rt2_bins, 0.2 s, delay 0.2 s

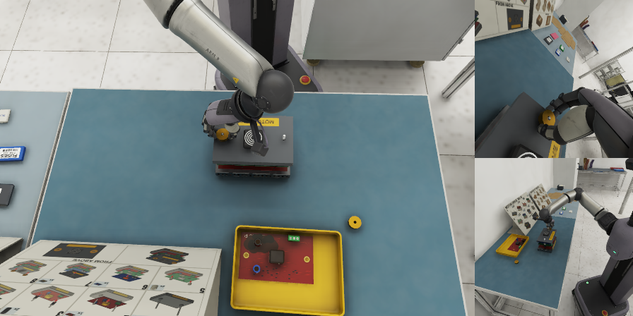R 407 -377 122, 0 0 -100, -67 -74 0, 20, tips 14 23 105, 20 56 105, 5 55 105, -9 36 47. Base. Camera 711 -471 775, -34 13 -93, 47 88 -5

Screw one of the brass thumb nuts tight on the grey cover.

0 128 128 128 128 128 202 162 128 125 128 128 130 128 128 131 128 128 128 129 128 128 128
